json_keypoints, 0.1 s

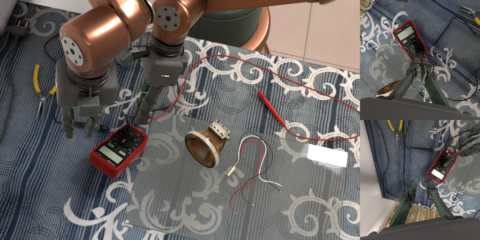R 677 -55 929, 18 -14 -97, -53 82 -22, 24. L 567 21 841, 42 -9 -90, -78 -55 -30, 8. Camera 954 232 1805, -39 -12 -91, -39 92 4
{"right": {"points": [654.9, -37.9, 1046.1, 688.3, -72.9, 934.1, 665.2, -36.8, 924.5]}, "left": {"points": [516.9, 32.0, 949.7, 556.0, 13.4, 836.9, 578.0, 28.8, 845.5]}}

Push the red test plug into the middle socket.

{"right": {"points": [654.6, -37.3, 1046.1, 688.3, -72.7, 934.4, 665.2, -36.6, 924.6]}, "left": {"points": [519.3, 31.4, 943.3, 561.8, 14.7, 831.8, 577.4, 25.7, 837.9]}}
